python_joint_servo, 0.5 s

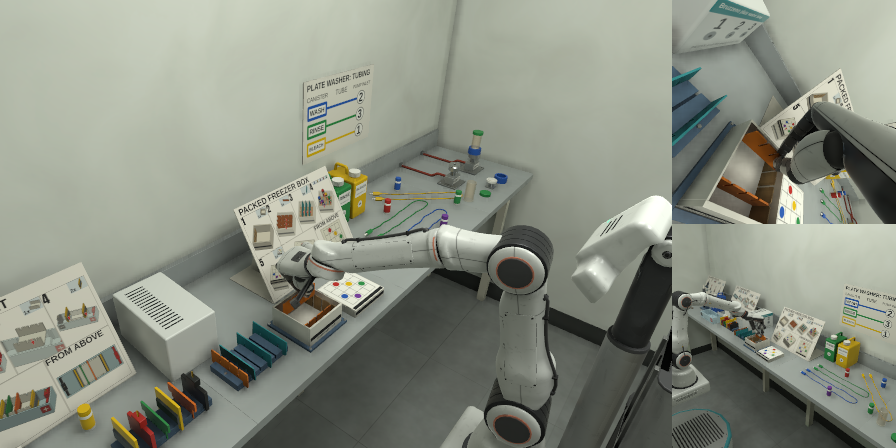R joints -10 6 110 -67 40 35, 673 -19 96, 9 -42 -90, 99 -5 13, 0, tips 22 57 176, 24 76 178, 9 64 89, -14 61 80, -31 59 72. Torso joints 329. Base. Camera -36 800 945, 51 -69 -50, -79 -62 4
arm.servo_j([-0.166, 0.100, 1.921, -1.164, 0.706, 0.605])
arm.gripper.move(0.000)
arm.move_thumb(0.022, 0.057, 0.176)
arm.move_index(0.024, 0.076, 0.178)
arm.move_middle(0.009, 0.064, 0.089)
arm.move_ring(-0.014, 0.061, 0.080)
arm.move_little(-0.031, 0.059, 0.072)
torso.move(0.329)
base.move(0.000, 0.000, 0.000)

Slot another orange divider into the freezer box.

arm.servo_j([-0.163, 0.107, 1.927, -1.163, 0.691, 0.613])
arm.move_thumb(0.023, 0.066, 0.173)
arm.move_index(0.025, 0.066, 0.175)
arm.move_ring(-0.014, 0.061, 0.079)
arm.move_little(-0.030, 0.059, 0.073)
